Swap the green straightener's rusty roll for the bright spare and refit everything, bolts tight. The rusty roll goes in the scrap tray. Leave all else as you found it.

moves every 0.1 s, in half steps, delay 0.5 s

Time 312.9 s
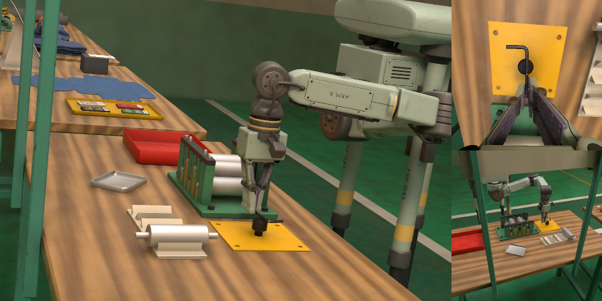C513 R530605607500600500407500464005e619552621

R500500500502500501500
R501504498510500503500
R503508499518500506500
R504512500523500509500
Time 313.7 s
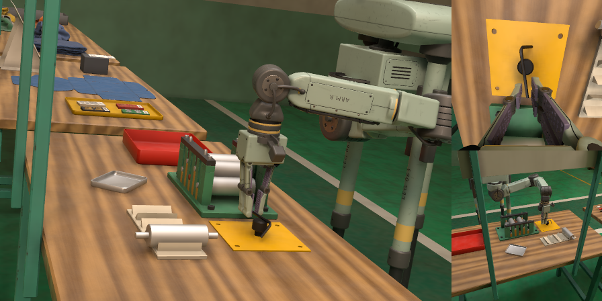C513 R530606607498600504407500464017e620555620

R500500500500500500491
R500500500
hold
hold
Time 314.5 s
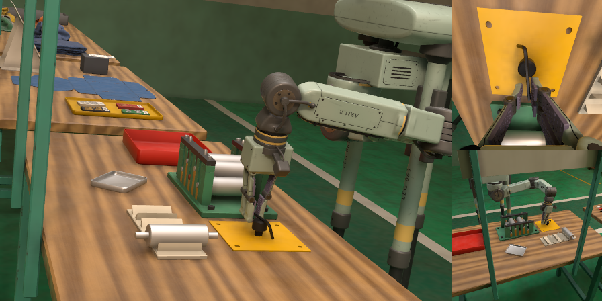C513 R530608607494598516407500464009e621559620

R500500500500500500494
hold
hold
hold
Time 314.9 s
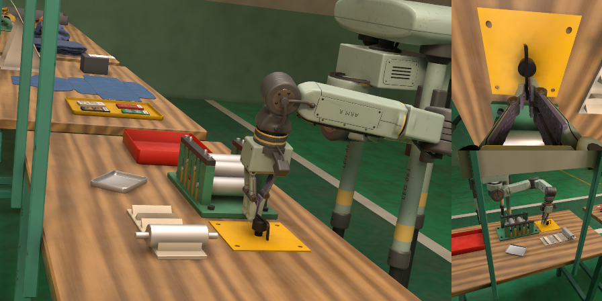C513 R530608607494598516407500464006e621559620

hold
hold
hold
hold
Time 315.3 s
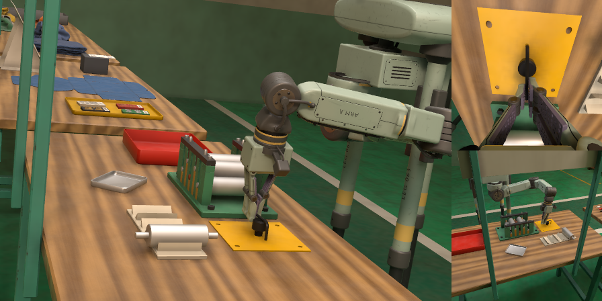C513 R530608607494598516407500464004e621559620

hold
hold
R500488500
R500474500
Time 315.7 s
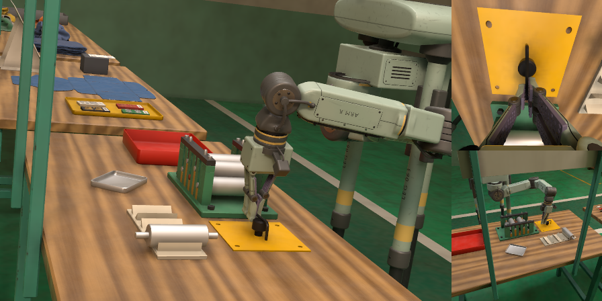C513 R530608607494598516407500464003e621559620

R500454500
R500438500
R500428500
R499424502500502500500
R498430508500512500500
R496440514501522498500e484466504
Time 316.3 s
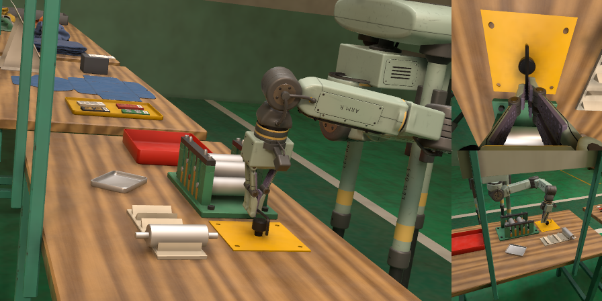C513 R530603607493598516407500464003e621557621

R497456517501526498500e486460508
R496470519502528501500e490472506
R496480523502536501500
R495486527500546500500
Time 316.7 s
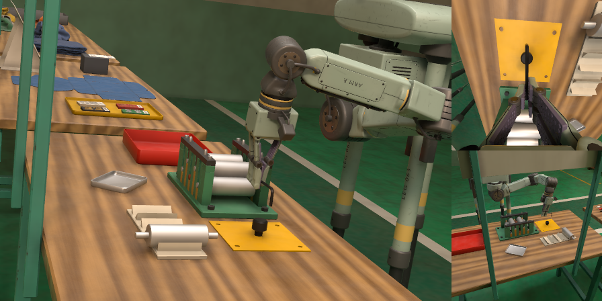C513 R530587608494598516405499467003e619549622

R492490533500550500500
R492492533500550500500e482490499
R492496533502550501500e485476505
R493498531502550501500
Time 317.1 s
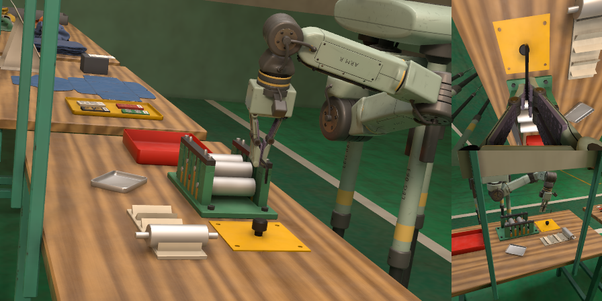C513 R529580612498598518401500489003e616543622

R493498531500550500500
R495498532500550500500
R492500533500550500500e483486501
R493500531502550501500e485478505
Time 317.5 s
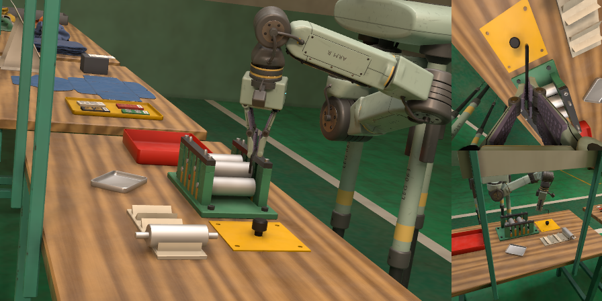C513 R528578619504598518403499525003e612541622

R493500531502550501500
R493500531502550501500
R493502531500550500500
R493500531500550500500e478494498
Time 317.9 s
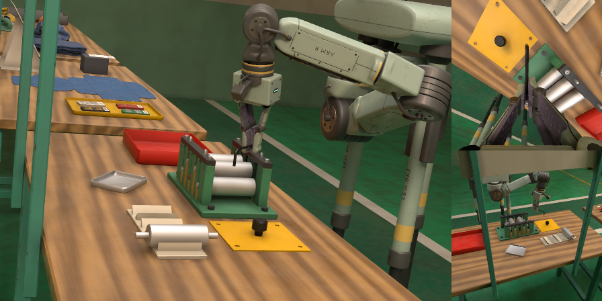C513 R526578625510598515419499558003e608541621

R494500529500544500500e487478506
R496500523502536501500e490482506
R496500514502522501500
hold
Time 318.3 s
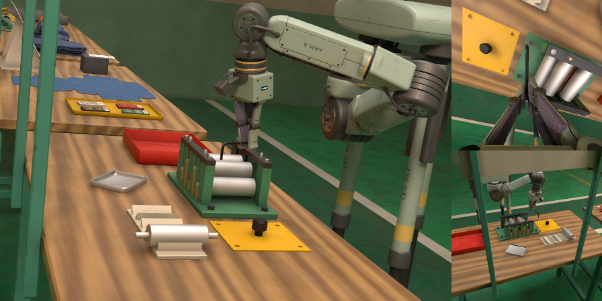C513 R525578632514598511445498584003e604540620

hold
hold
hold
hold
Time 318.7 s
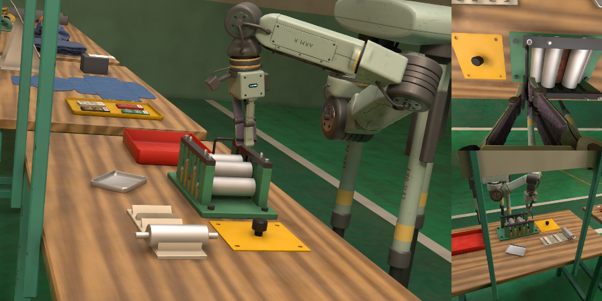C513 R524578637517598507470498595003e601537621

hold
R497502498
R492504498
R494506499
hold
R500504500
R500504500
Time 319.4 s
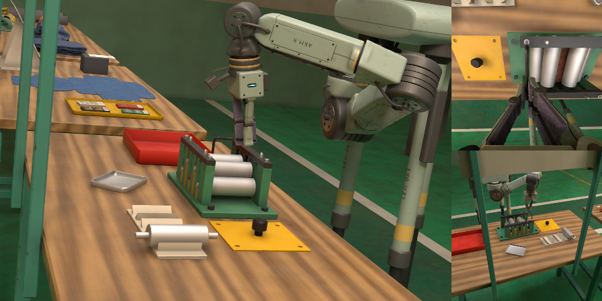C513 R524578637517598507470498595003e601537621

R499504502500498500500
R499504502500496500500
R501504498500502500500
R503504495500508500500
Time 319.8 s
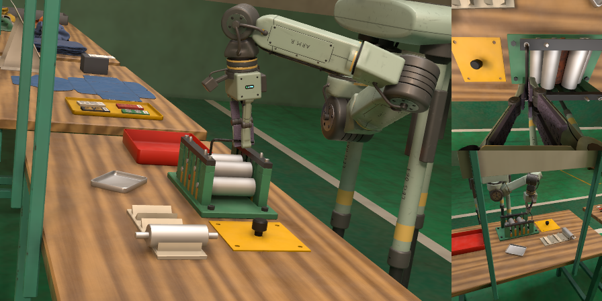C513 R523579637517598507470498595003e600538621

R502504497500504500500
R500502500501498498500
R499500502
R499500502498498499500
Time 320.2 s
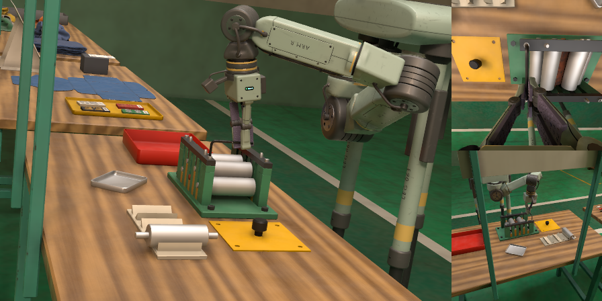C513 R523580637516598508469498595003e601538621

hold
R500500500
hold
hold
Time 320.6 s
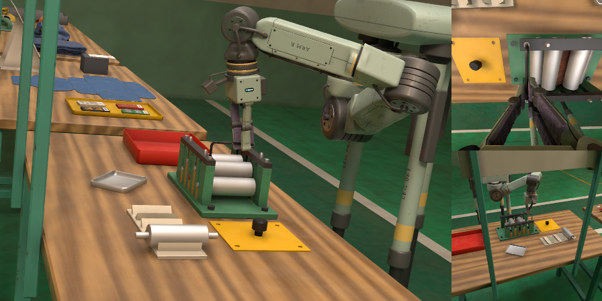C513 R523581637517598508470497595003e600538620

R498500503500492500500
R497500510500484500500
R494500515500474500500
R491500518500468500500
R489500519500464500500
R487500518502464501500
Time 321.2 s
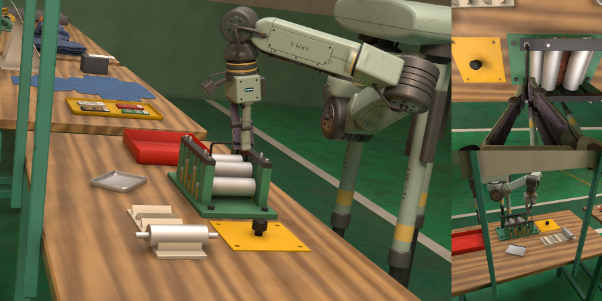C513 R523581637517598507469498595003e600538621

R487500518502464501500e498502499
R485500517499464502500e493518491
R485500514499464502500e494510494
R483500513500464500500
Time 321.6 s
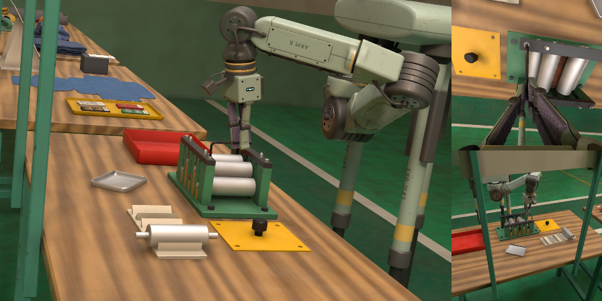C513 R522581640516598510451499587003e600535622

R483500513500464500500
R481500512499464502500
R480500509499464502500e496502500
R480500509499464502500e491518492
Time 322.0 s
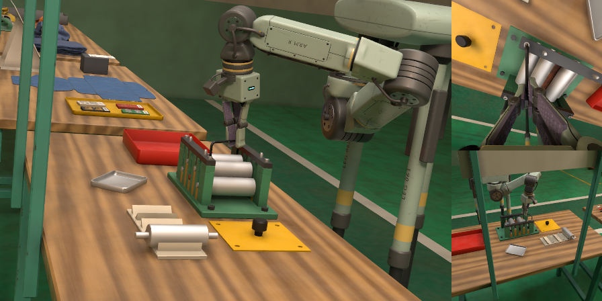C513 R519581644512598514430499572003e599536621

R479500508500464500500e492512493
R478500506502466501500e491510495
R478500506499466502500e491514492
R477500503499464502500e491508495
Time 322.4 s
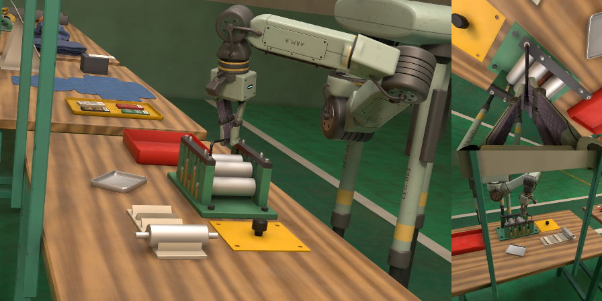C513 R515581647508598517414499551003e598534622

R478500501500464500500e495496501
R477500500499464502500e494502499
R478500498499464502500e490514494
R478500498499466502500e493508496
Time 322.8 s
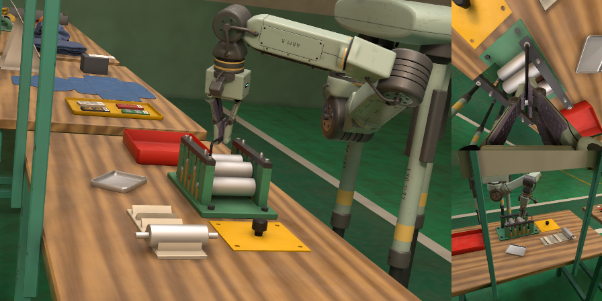C513 R511581648504598518404499526003e596536621

R483500497499472502500
R488500497500480500500
R493500496500490500500
hold
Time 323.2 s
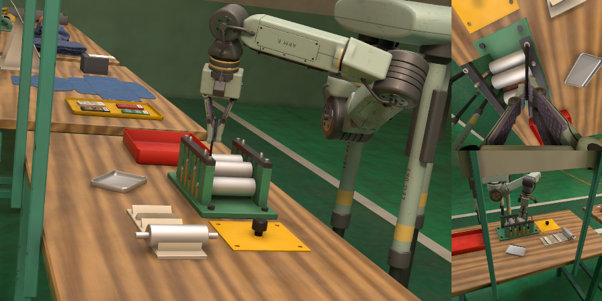C513 R506581649499598518400499500003e594537620

hold
hold
R503502499499508502500
R507500500499512502500
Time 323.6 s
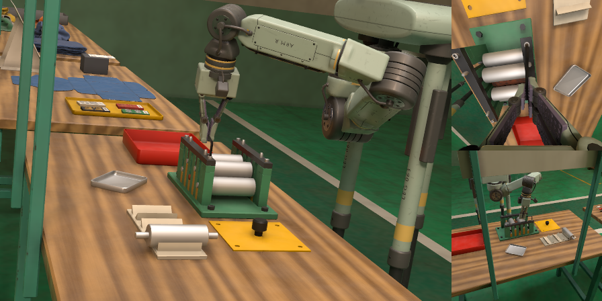C513 R503581649495598518402499482003e593536621

R507500500500512500500
hold
hold
R498498499498498499500
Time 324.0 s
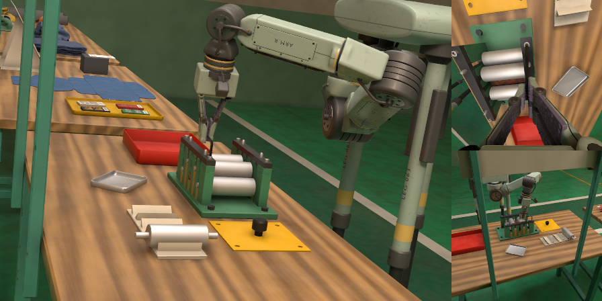C513 R503581649495598518402498482003e593537621

R498496499
R500494500499500502500
R501492498499502502500
R501490498
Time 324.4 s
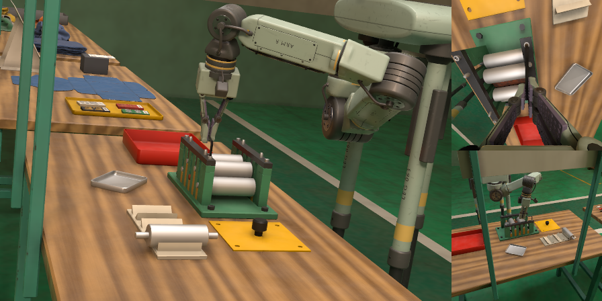C513 R504580649496598518401498487003e593537620

R500490500
R499490502
hold
R500498500
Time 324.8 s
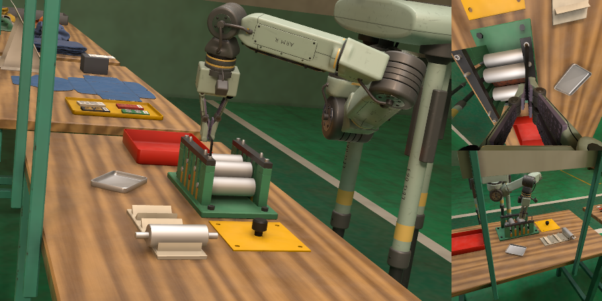C513 R504579649495598518401498486003e593537621

hold
hold
R523500500500518500500
R545500499500536500500
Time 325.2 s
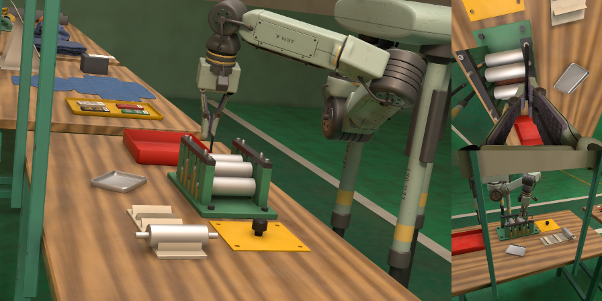C513 R504578649496598518401498487003e593536621

R559500498500546500500
R562500497501548498500
R564502498501550498500
R562502497501550498500e535516500
R565500497501550498500e542500508
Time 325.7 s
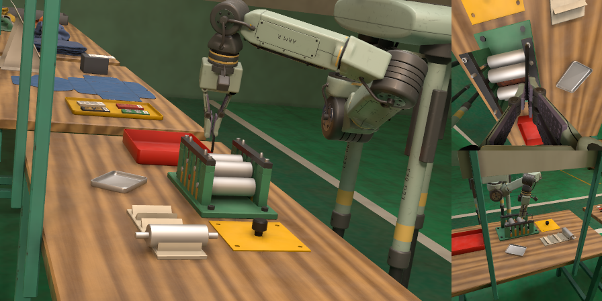C513 R508578649497598518400498499003e596538620

R564500498499550497500e547488514
R562500497500550500500e548488517
R562500497500550500500e552488519
R565502497501550498500e550494518
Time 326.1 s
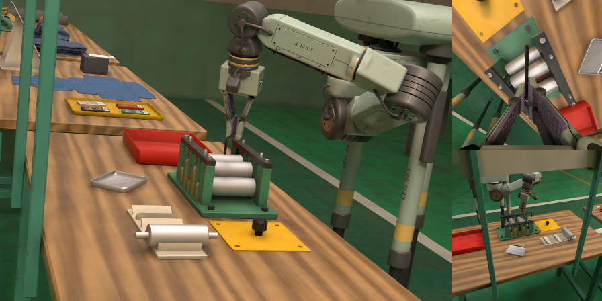C513 R521578648504598518406497534003e604543619

R565500497501550498500e552492522
R563500496501552498500e552496522
R560500496500550500500e550496525
R555502498500544500500e547494526
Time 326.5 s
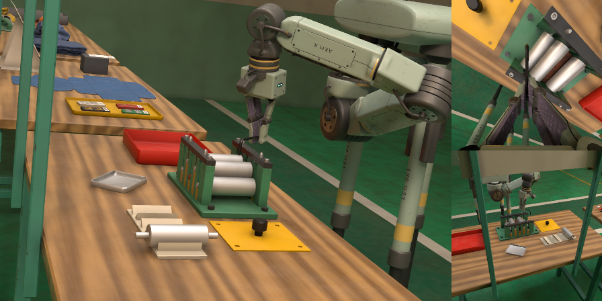C513 R535578648510598515425498566003e615541623

R545500499501536498500e543490526
R526500499499522497500e523490516
hold
hold
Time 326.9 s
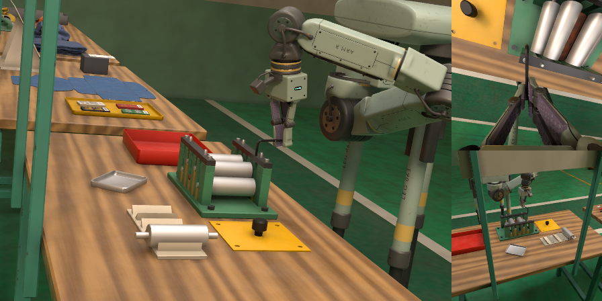C513 R548578647515598510454498589003e626540628

hold
hold
hold
hold
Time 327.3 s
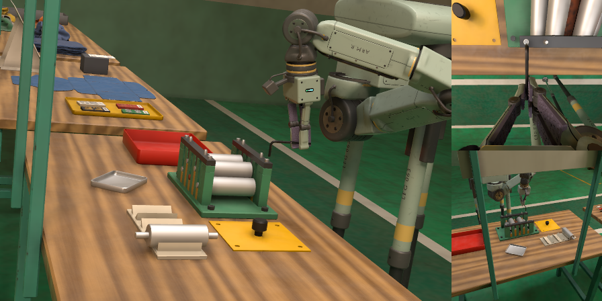C513 R555578647517598507470498595003e631539631

R497502498
R493504496499500502500
R493504496
R498504499
R500504500
R500504500
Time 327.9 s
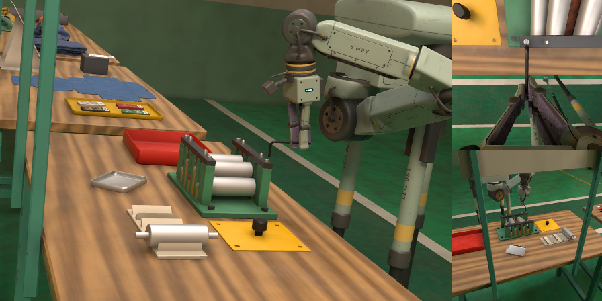C513 R554578647517598507470498595003e631539631

R499504502500498500500
R498504503500496500500
R500504500500502500500
R502504497500508500500
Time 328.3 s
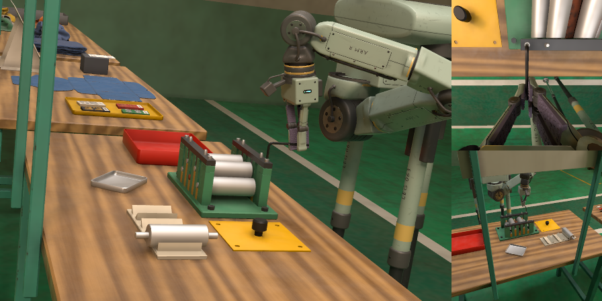C513 R553579646517598507470499595003e631539631

hold
R500504500501498498500
R499502502
hold
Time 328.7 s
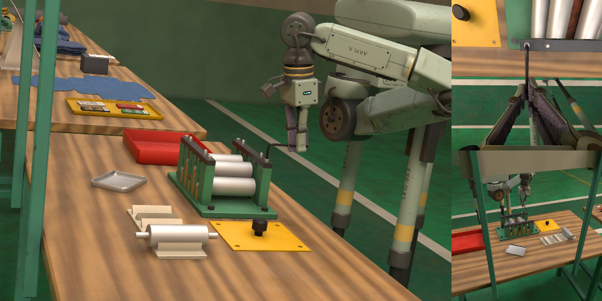C513 R553580646517598507469499595003e631539631

hold
R498500503500492500500
R497500510500484500500
R494500515498474499500
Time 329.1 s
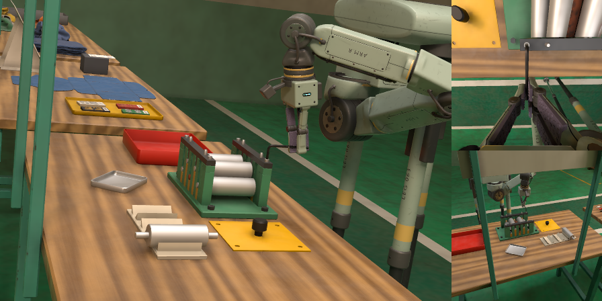C513 R553581646517598507470498595003e631540630

R491500518500468500500
R489500519500464500500e501488505
R487500518500464500500e500496500
R487500518500464500500e496504495
R485500517501464503500e494514490
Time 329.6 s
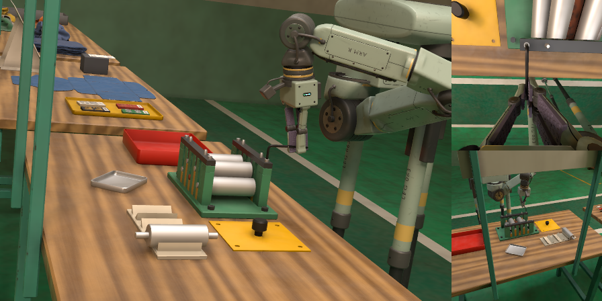C513 R553581648517598508463499593003e631537632

R484500516501464503500e494518487
R483500513500464500500e493500496
R483500513500464500500e497488505
R481500512500464500500e496494500
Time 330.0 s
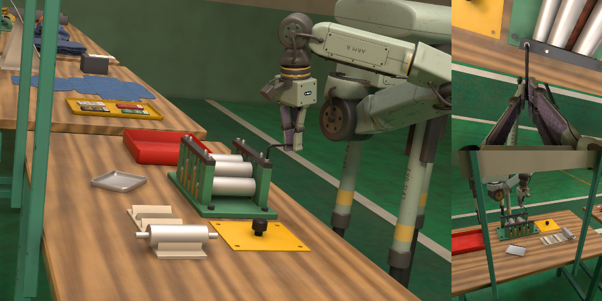C513 R551581652515598512441499580003e630535632

R482500510499466502500e493508491
R480500509501466503500e494506494
R479500508502464501500e491504495
R478500506500464500500e489506491
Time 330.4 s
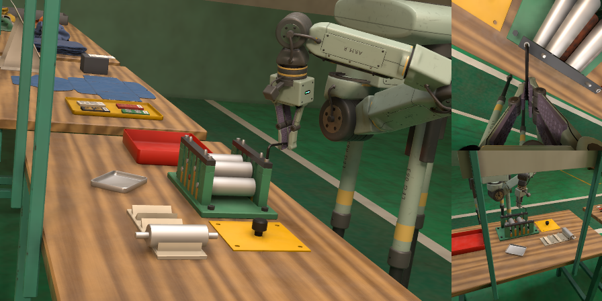C513 R547581655511598515421499562003e628536631

R478500506500464500500e493500496
R479500504499464502500e498490503
R478500501499466502500e496496500
R478500501499464502500e491508492
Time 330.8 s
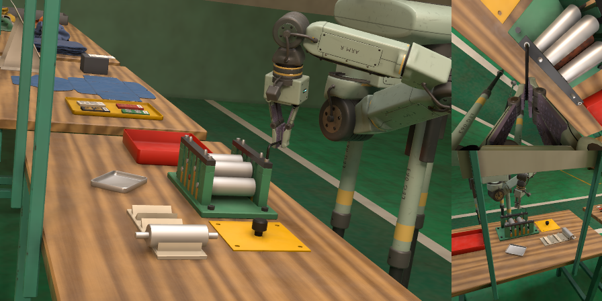C513 R543581657506598518408499539003e627536630

R478500498499466502500e491504495
R478500498500468500500e491500495
R483500497500472500500e491504495
R488500497499480502500e494510494
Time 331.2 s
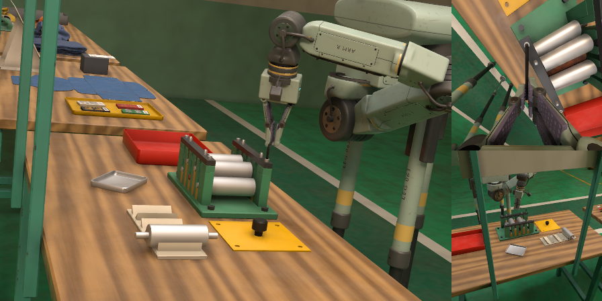C513 R539581659502598519401499513003e625536629

R492500498499488502500e496508495
hold
hold
hold
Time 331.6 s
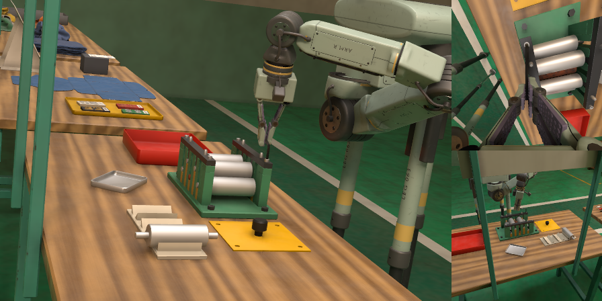C513 R534580659497598519401499489003e623536628

R504500500500508500500
R507500500500514500500
R507500500500512500500
hold
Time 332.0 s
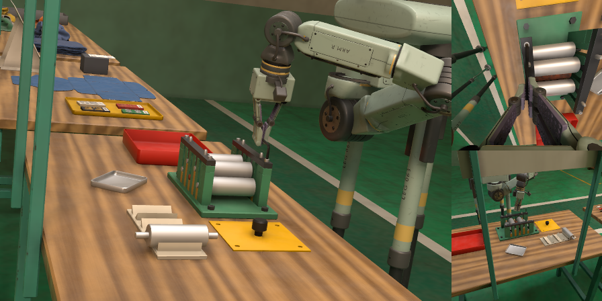C513 R533580658495598518402499481003e622537627

hold
R498498499498498499500
R498496499
R500494500
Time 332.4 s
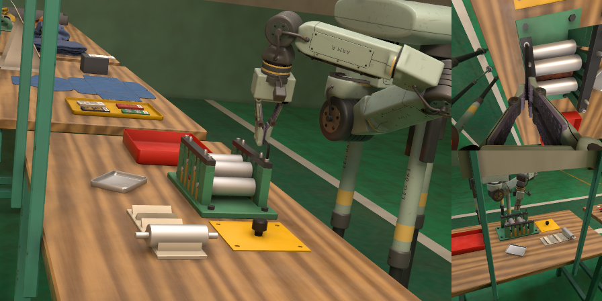C513 R534580659496598519401499487003e622539627

R501490498
R500490500
R500490500
R500492500
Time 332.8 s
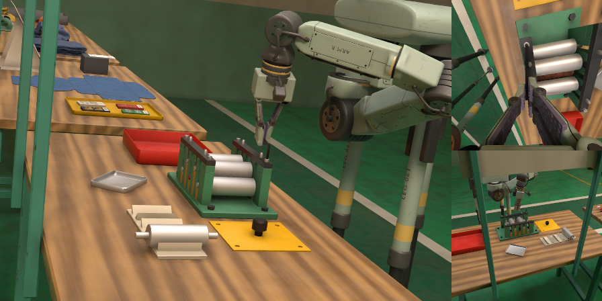C513 R534580659497598518401499487003e622538627

R500494500
hold
hold
hold
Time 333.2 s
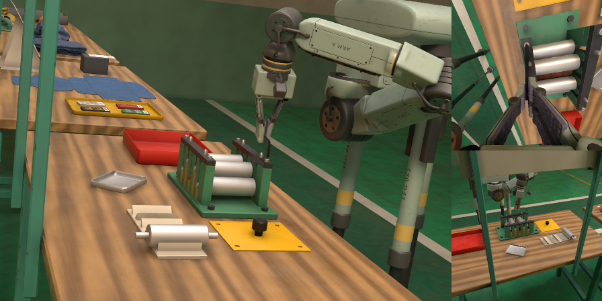C513 R534578658497598518401499487003e622537627

R501500505500520500500
R502500508500538500500
R501502510500548500500
R502502513500552500500
R502500513500554500500
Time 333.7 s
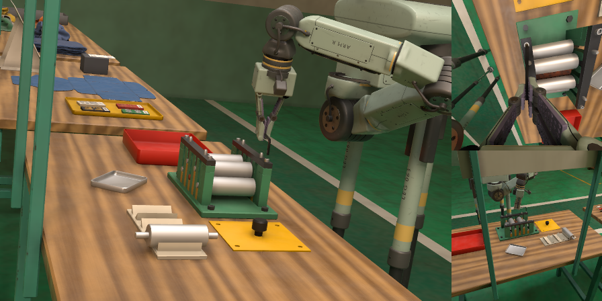C513 R534577658497598518401499487003e622537627

R503500511500552500500
R503500511500554500500
R503500511500552500500e477494496
R500500512500552500500e478488498
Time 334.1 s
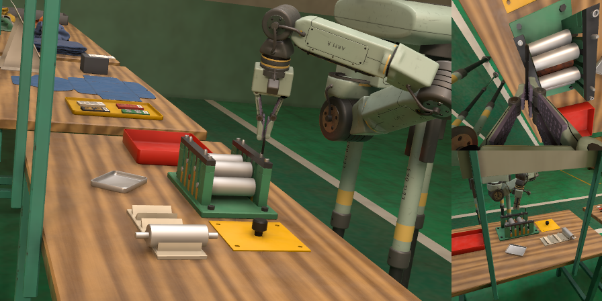C513 R534578660501598518401499514003e616541623

R503500511500550500500e480484502
R503502511500552500500e480484502
R503502511500554500500e473494498
R500500512500552500500e473500495
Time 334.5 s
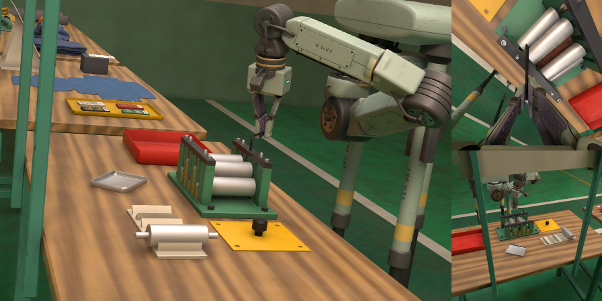C513 R535578663508598516414498551003e610543620

R500500512500552500500e478488501
R501500510500552500500e479492499
R503500511500554500500e474500496
R501500510500552500500e481492500
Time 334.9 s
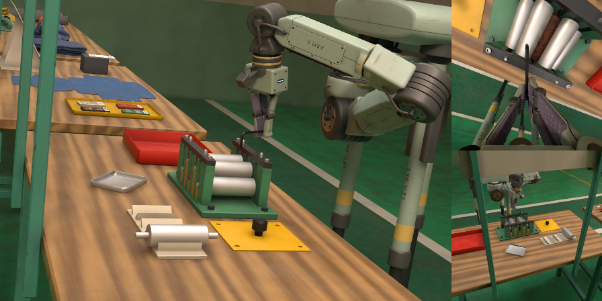C513 R535578665514598512439499579003e605541620

R500500512500552500500e483488501
R502500513500552500500e483492501
R501500510500552500500e488486505
R501500510500552500500e485492502
